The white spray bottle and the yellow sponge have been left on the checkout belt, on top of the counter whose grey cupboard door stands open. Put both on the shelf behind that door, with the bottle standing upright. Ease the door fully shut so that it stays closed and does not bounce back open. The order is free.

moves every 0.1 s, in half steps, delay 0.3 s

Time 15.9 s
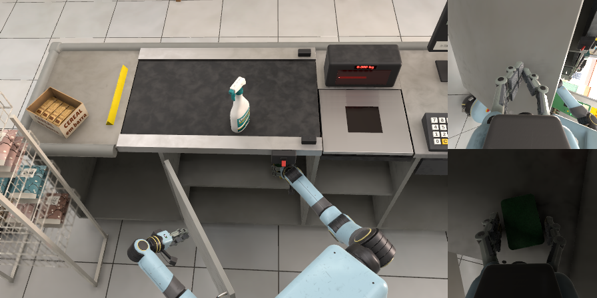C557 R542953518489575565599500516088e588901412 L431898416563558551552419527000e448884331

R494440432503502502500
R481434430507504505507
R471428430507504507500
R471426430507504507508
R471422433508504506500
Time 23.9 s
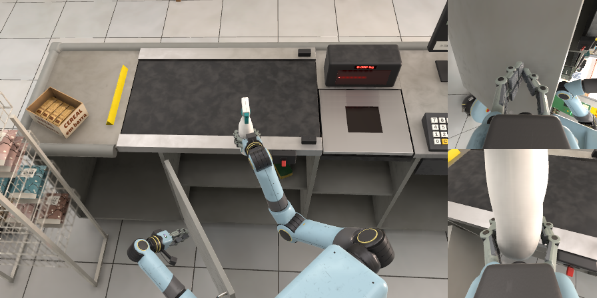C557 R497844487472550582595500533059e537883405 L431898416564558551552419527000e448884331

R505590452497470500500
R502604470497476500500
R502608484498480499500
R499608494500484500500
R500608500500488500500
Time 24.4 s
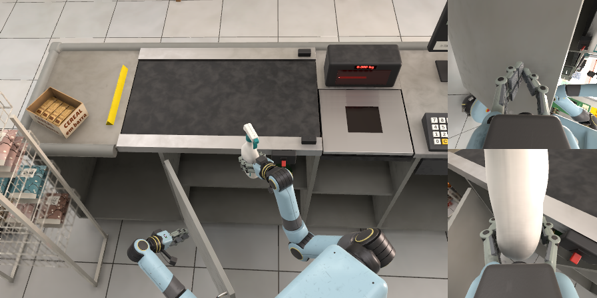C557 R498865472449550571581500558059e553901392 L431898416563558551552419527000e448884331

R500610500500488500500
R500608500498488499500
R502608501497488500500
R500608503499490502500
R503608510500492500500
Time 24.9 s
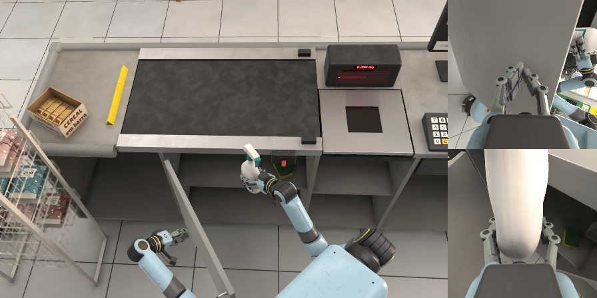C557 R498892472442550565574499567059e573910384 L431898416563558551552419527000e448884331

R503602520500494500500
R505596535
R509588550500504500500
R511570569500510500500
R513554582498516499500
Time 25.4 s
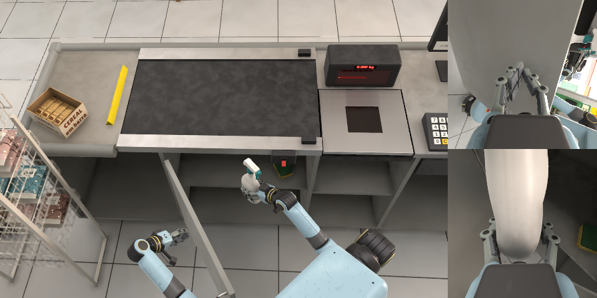C557 R498924477437550560569500572059e584912383 L431898416563558551552419527000e448884331

R515536594500522500500
R517522598501524498500
R517508600501526498500
R516498602500528500500
R517500595500526500500
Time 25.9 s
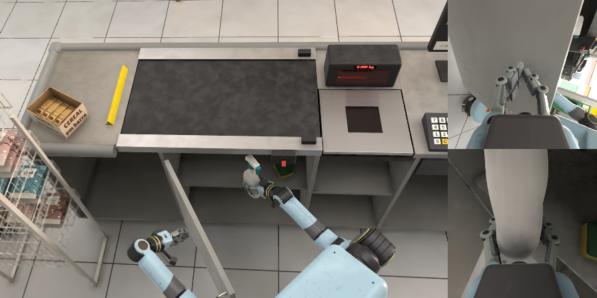C557 R501938498446550567578500563059e579907397 L431898416563558551552419527000e448884331

R513506582500522500500
R510514556500514500500
R505518531
R504512512
R500498503500502500500
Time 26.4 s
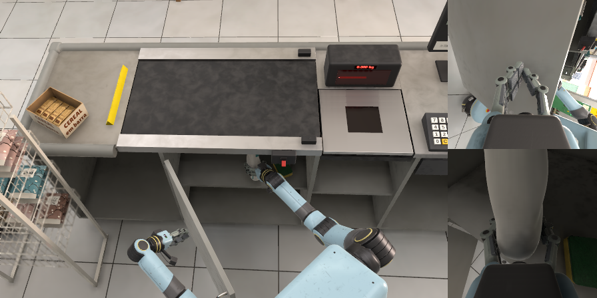C557 R505942523461550577590501544059e569896414 L431899416563558551552419527000e448884331

R501498498500502500500
hold
hold
R501500498500500500540
R502500497500500500540
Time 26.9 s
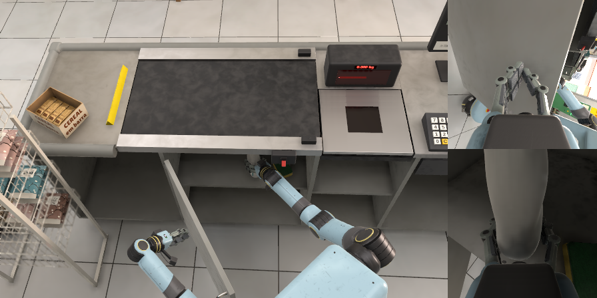C557 R505944525463550578590500543059e567894415 L431898416563558551552419527000e448884331

R502500497498500499539
hold
R501500498
R502500497
R508498486
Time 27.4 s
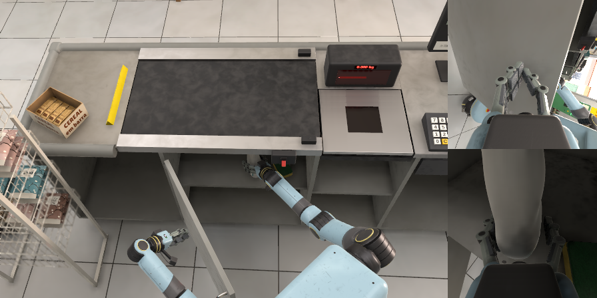C557 R506944525463550578590500543092e567895415 L431898416563558551552419527000e448884331

R515496472
R525496451
R531492439
R534492434
R531494439
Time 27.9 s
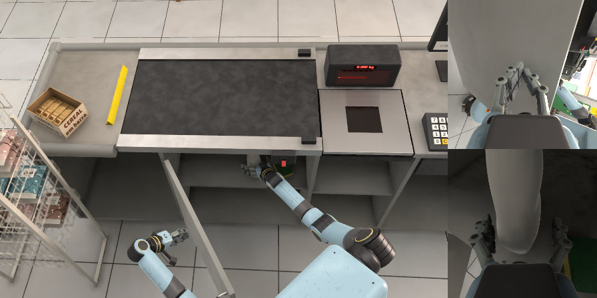C557 R509943519463551578590500543102e573900409 L431898416563558551552419527000e448884331

R523496453
R516496467
R509498484
hold
hold
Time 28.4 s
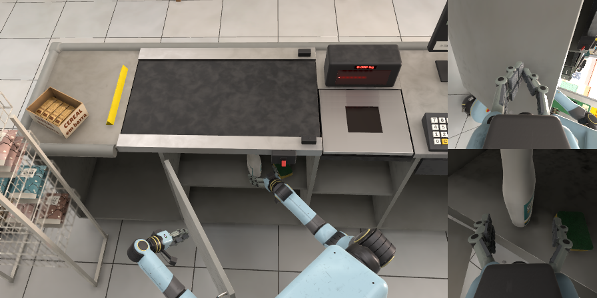C557 R515942505463551578590500543102e584908396 L431898416563558551552419527000e448884331

R500498500
hold
hold
R500500500
hold
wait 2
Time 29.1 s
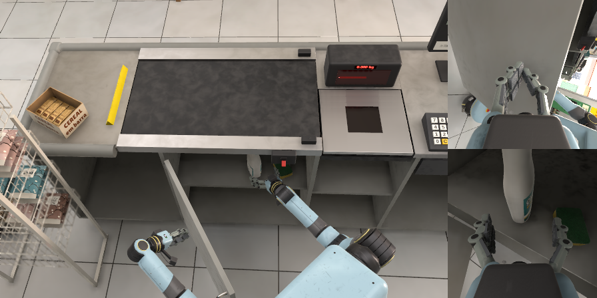C557 R516942504463550578590500543102e584908396 L431898416563558551552419527000e448884331

R505484486 L518498505
R508468471498496499460 L535500510
R512456459497492500460 L541500512
R511446454497490500460 L535500510
R510442451498490499460 L528498510501500498500
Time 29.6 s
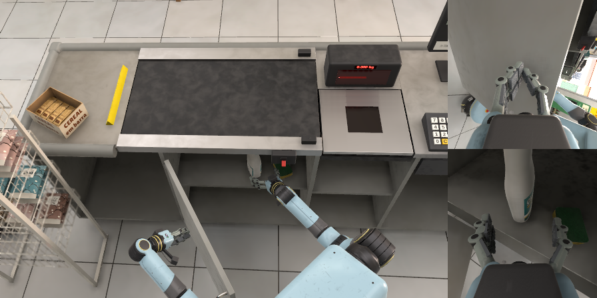C557 R516939501462551577590500544102e586909394 L435898417563558551552419527000e451885331

R510438451497490498460 L523498509
R511438454497490498460 L527498514502500497500
R509436455498488499460 L528498515505500496500
R508436457498488499462 L532498520506498495500
R505434457498488499500 L539498525506498492500
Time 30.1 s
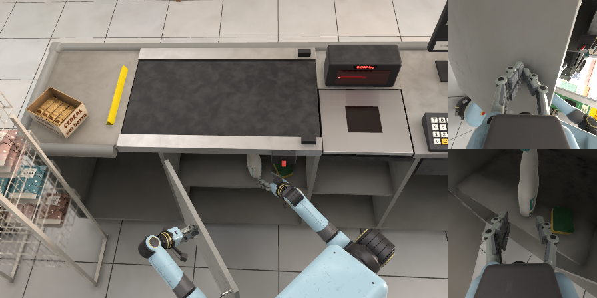C557 R519924488456553572585500552038e595911389 L442898420564557552551418526000e456888333

R505432462500486500500 L546498532507498490500
R504432463500486500500 L548498539509498491500
R503430465498486499500 L549496542509496491500
R503428465498486499500 L548496543509496491500
R500426468500484500500 L545498544509498491500
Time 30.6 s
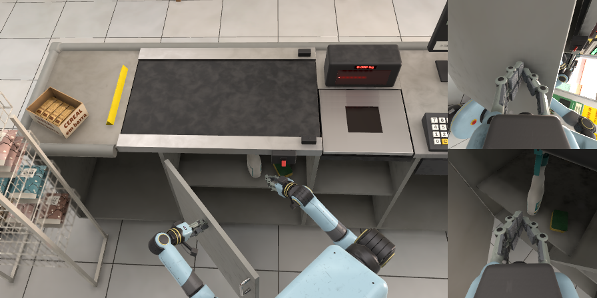C557 R520906477448554567579500561000e603910391 L453898428567549556545413522000e463890336

R499426470500484500500 L543498547509498491500
R500426473500484500500 L538498546507496490500
R498424474502484501500 L535496547509496491500
R497424476502482501500 L531496543509498491500
R494424477500482500500 L526496543507498493500
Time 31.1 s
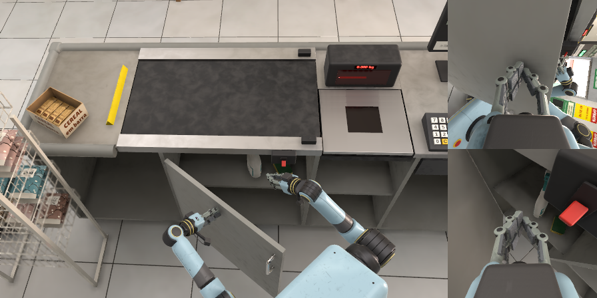C557 R520887469440554559570499571000e608904401 L465898440569539561537408516000e471890341

R491424474500482500500 L523498541507496493500
R486428471500482500500 L519498535507496493500
R473446462498482496500 L516498533506496495500
R460470452496482492500 L514498532506498495500
R451502451494488491500 L512500528503498495500
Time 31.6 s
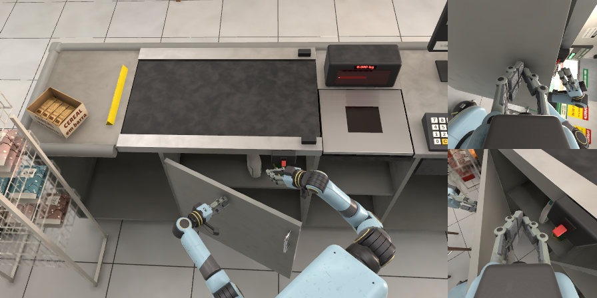C557 R518866461431554549557499582000e608895417 L473897453571528565529405510000e474886347

R451528455494494488500 L510496527503498495500
R453546462492498487500 L510498524505498496500
R456554465494500488500 L508498523505498496500
R462560471494500488500 L508498520502498497500
R467560477494502491500 L506496516
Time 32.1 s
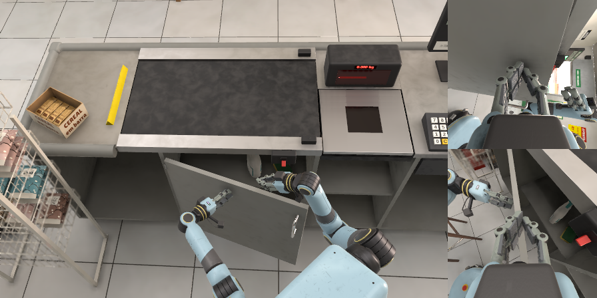C557 R507869451433562540550499586000e575904404 L476897460571522567524403506000e473880352

R475558490496502492500 L504500512501498498500
R484554498496502492500 L500498507503498500510
R491548509 L493496493503500500508
R495542514498502496500 L484494474500500500525
R501536516 L469492454
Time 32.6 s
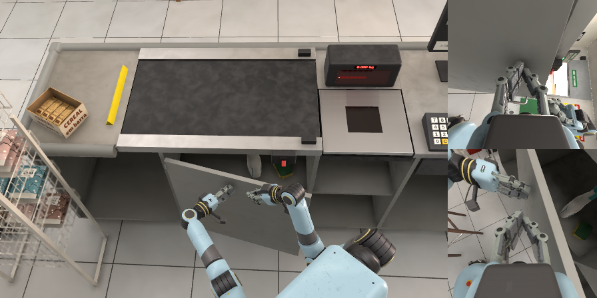C557 R499885446439570537551499586000e561907383 L477897464570519568522403504000e473877354

R505528518 L458486441500500500540
R508520520 L447482436501500498536
R510514524 L440478436501502498540
R510506527500502500500 L440476439500502500535
R511500530500506500500 L448478446500500500540
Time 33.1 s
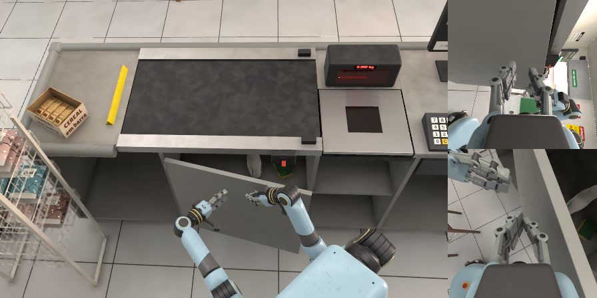C557 R499895452440571537552499586000e567909384 L466893450570519569522403504048e471886346

R512498535500508500500 L462484461501500498535
R510500541500510500500 L474490474501502498500
R511500544500512500500 L486494488
R509498543500512500500
R509498543502512501500
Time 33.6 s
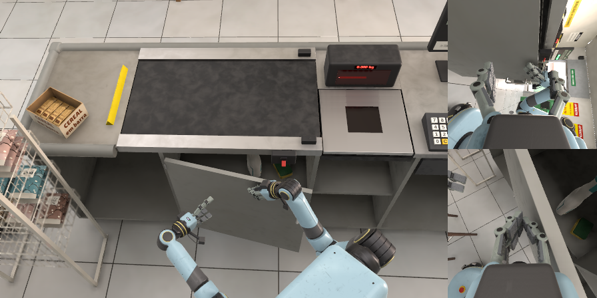C557 R502896461443572541557499582000e574908393 L455889439570519569522403504104e464889338

R509500543502512501500
R507498539500510500500
R505496535500510500500
R503498531501510498500
R503500527501508498500
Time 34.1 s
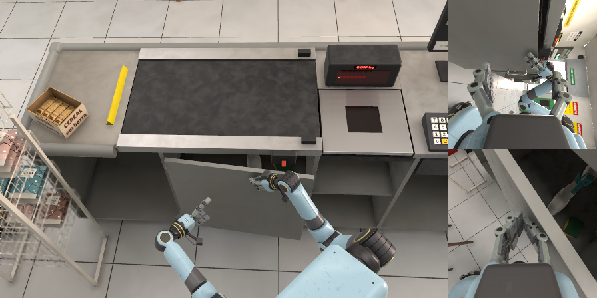C557 R504895473447571546565499576000e576905401 L455889439571519568522403504104e463889338

R502498521502506501500
R502498518502506501500
R501498513500504500500
R500498510500504500500
hold
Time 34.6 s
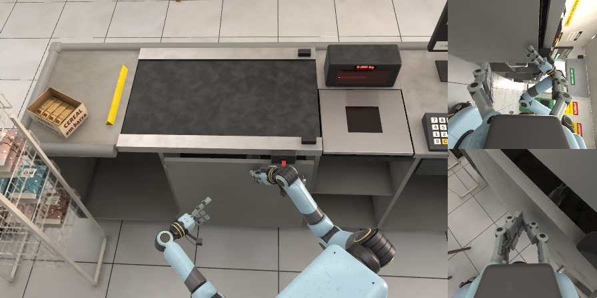C557 R504895479451571550570499571000e575904404 L455889439571519568522403504104e463889338

hold
hold
R508502481500500500510
R519506459500498500525
R536508435500494500500
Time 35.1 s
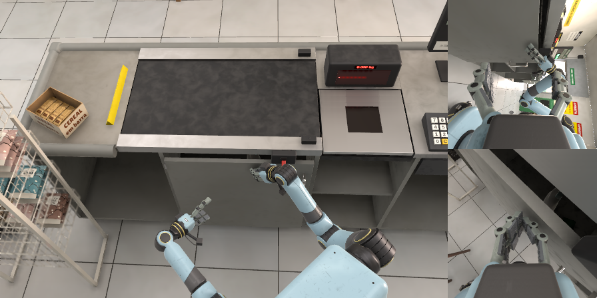C557 R505895480451571551571499570000e575903405 L455889439571519568522403504104e463889338

R549514420500488500539
R563518417500480500500
R572520421500470500537
R574520422500466500500
R569520426498466499540
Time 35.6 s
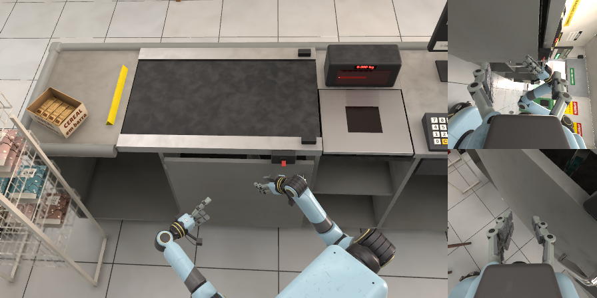C557 R517899461446571545563498578052e591909396 L455889439571519568522402504104e463889338

R553516442498474499536
R538510460497482500500
R518504478497490500500
hold
R500500500500498500500
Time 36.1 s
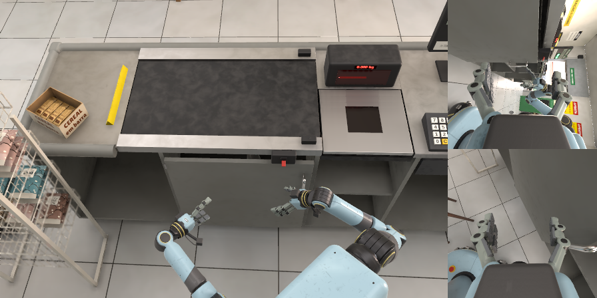C557 R531903446437571532544498590104e633895400 L455889439571519568522402504104e463889338

hold
hold
hold
hold
hold
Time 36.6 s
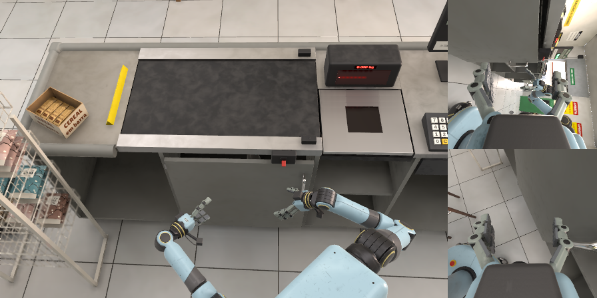C557 R531903446437571531543499590104e636892401 L455889439571519568522403504104e463889338

hold
hold
hold
hold
hold
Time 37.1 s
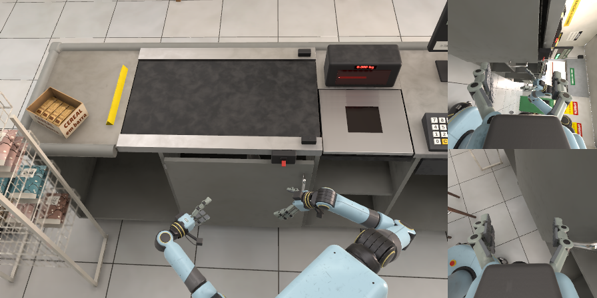C557 R531903446437571531543499590104e636892401 L455889439571519568522403504104e463889338

hold
hold
hold
hold
hold
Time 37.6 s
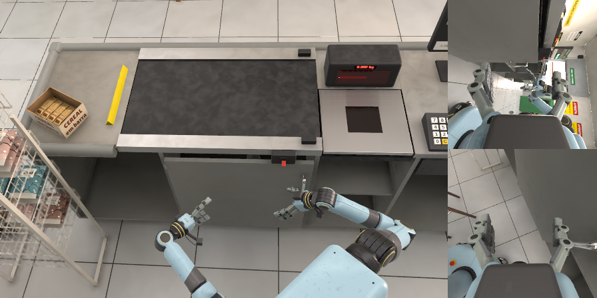C557 R531903446437571531543499590104e636892401 L455889439571519568522403504104e463889338

done
